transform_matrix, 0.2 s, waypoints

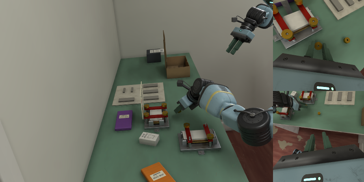R 444 -250 1068, 54 36 -76, 57 -82 0, 26. L 678 22 865, 58 -32 -75, -49 -87 0, 26. Base. Camera 490 1109 1506, 31 -85 -43, -95 -29 -11
right matrix: 0.626 0.566 0.536 0.444 0.433 -0.824 0.365 -0.250 0.649 0.004 -0.761 1.068; gripper: 0.026
left matrix: 0.651 -0.489 0.581 0.678 -0.366 -0.872 -0.325 0.022 0.665 -0.001 -0.746 0.865; gripper: 0.026
base: 0.000 0.000 0.000

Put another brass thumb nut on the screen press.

right matrix: 0.626 0.566 0.536 0.444 0.433 -0.824 0.364 -0.250 0.648 0.004 -0.761 1.068
left matrix: 0.659 -0.468 0.589 0.663 -0.351 -0.883 -0.310 0.058 0.665 -0.002 -0.747 0.898; gripper: 0.020
